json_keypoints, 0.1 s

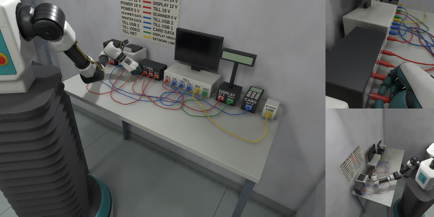R 459 -512 21, 33 -34 -88, -72 -70 0, 0, tips 17 35 106, 19 55 108, 7 45 63, -10 43 56, -22 42 51. Base. Camera -853 -445 695, 79 -14 -59, -16 -99 3
{"arm": {"points": [420.3, -471.3, 127.0, 466.7, -504.9, 21.0, 452.1, -519.1, 21.1], "thumb": [16.9, 34.8, 106.4], "index": [18.6, 55.2, 108.3], "middle": [6.6, 45.1, 62.8], "ring": [-9.8, 42.7, 56.0], "little": [-22.2, 41.8, 50.7]}, "base": [0.0, 0.0, 0.000]}

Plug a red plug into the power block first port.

{"arm": {"points": [421.0, -473.2, 127.1, 467.2, -506.9, 21.2, 452.9, -520.9, 21.3], "thumb": [20.9, 52.8, 95.4], "index": [22.6, 39.2, 97.3], "middle": [6.6, 44.3, 63.5], "ring": [-9.9, 42.9, 56.0], "little": [-21.5, 41.0, 51.2]}, "base": [-0.1, 0.0, 0.000]}
